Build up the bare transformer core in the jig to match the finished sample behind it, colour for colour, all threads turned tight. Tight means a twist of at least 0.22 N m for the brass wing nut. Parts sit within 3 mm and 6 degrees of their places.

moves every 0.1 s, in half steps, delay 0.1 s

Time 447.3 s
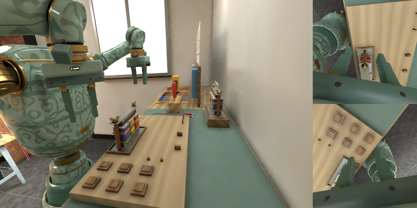C517 R456533333500600499420500440035e398488288 L480531438500600499586499450048e469475507

R511504571502424501500 L539482616503468499500
R511506571502424501500e556500527 L537494612502470501500
R511508571501422498500e557504530 L533506603502474501500
R511512571501422498500 L522522569503482499500
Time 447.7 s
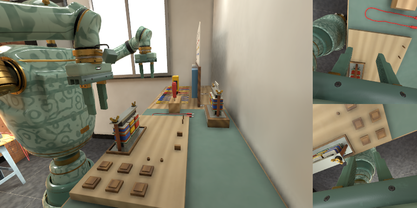C517 R458535348499600499467499406035e410488293 L488528462500600499595500470048e459479526

R511514571503424499500 L510530533503490499500
R511520567502426501500 L503522509
R510526561500432500500 L501508503
R508532543501454498500
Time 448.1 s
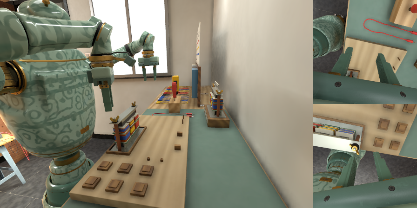C517 R461539364499600499524500403035e424491301 L491533469500600500597500476048e455484532

R502534523503476499500
R498522506
R499508502501498498500
hold
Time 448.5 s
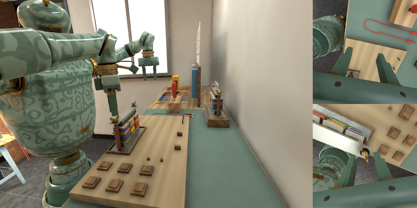C517 R462544368499600500540500408035e429497304 L490533469500600500597500476048e455484532

hold
R499514497
R499530497
R500528500
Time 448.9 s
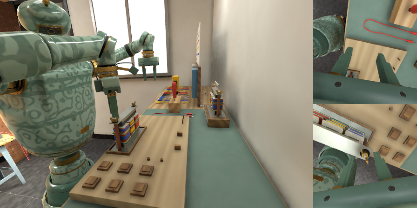C517 R462547368500600500540500408035e429499304 L490533469500600500597500476048e455484532

R500518500
R500508500
hold
R498500499
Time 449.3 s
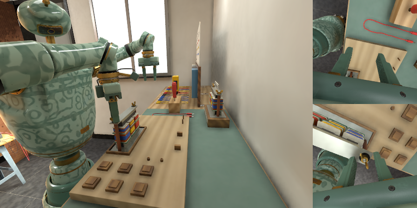C517 R462550368500600500540500408035e429502304 L490533469500600500597500476048e455484532

R497500501
R499500502500502500473
R500500500500506500500
R500498500500514500500
R499498497498534499500
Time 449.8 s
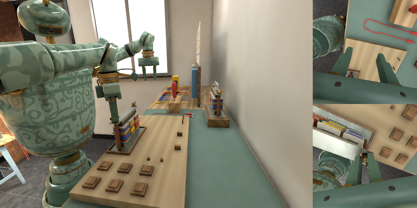C517 R462550368500600500535500406013e429502304 L490533469500600500597500476048e455484532

R498498499498552499500
R500498500500560500495
R500498500500562500500
R500498500500564500500
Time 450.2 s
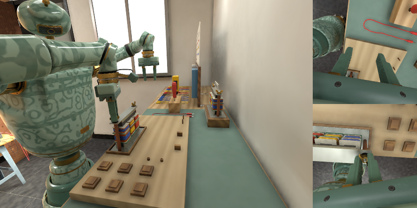C517 R462550368500600500500500400012e429498304 L490533469500600500597500476048e455484532

R500498500500562500500
R500498500500562500500
R500498500500562500500
R500498500500562500500
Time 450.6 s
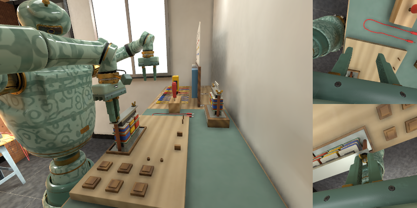C517 R462550368500600500455500411012e428494304 L490533469500600500597500476048e455484532

R500498500500562500500
R500498500500564500500
R500498500500564500500
R500498500500562500500
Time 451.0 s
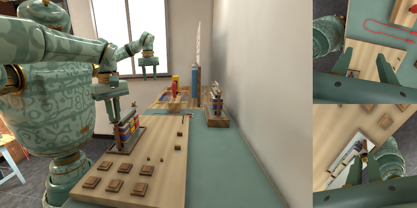C517 R462550368500600499419500441012e427489305 L490533469500600500597500476048e455484532

R500498500500562500500
R502498501500564500500
R502498501500562500500
R502498501500562500500
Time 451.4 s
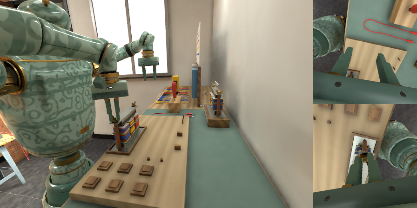C517 R462550368500600499401500483013e427485306 L490533469500600500597500476048e455484532

R502498501501564498500
R502500501501564498500
R502500501500562500500
R502500501500562500500
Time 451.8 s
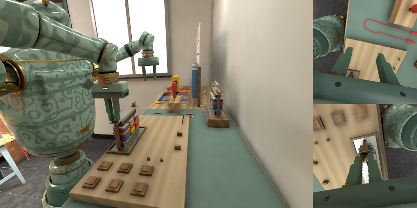C517 R462550368500600500404500529013e426480307 L490533469500600500597500476048e455484532

R502500501500564500500
R502500501501564498500
R502500501501564498500
R502500501500564500500
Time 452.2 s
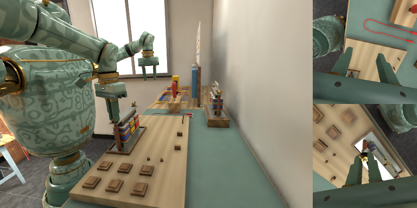C517 R461550368500600500428500569013e425476309 L490533469500600500597500476048e455484532

R502500501500562500500
R502500501498564499500
R502500501498562499500
R502500501500546500500
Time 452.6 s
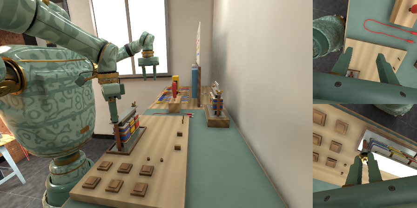C517 R461550368500600500466500594013e424471311 L490533469500600500597500476048e455484532

R502500501500530500500
R503500499500524500500
R503500499498524499500
R503500499498522499500
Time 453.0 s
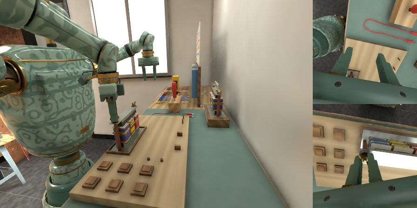C517 R461550368500600500488500599013e424468313 L490533469500600500597500476048e455484532

R503500499500522500500
R503500499500522500500
R503500499498524499500
R503500499498524499500
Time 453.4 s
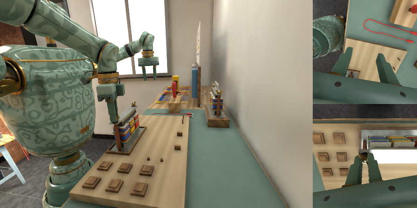C517 R461550368500600500503500600013e423467314 L490533469500600500597500476048e455484532

R503500499498522499500
R503500499500522500500
R503500499500522500500
R503498499498524499500e501502498
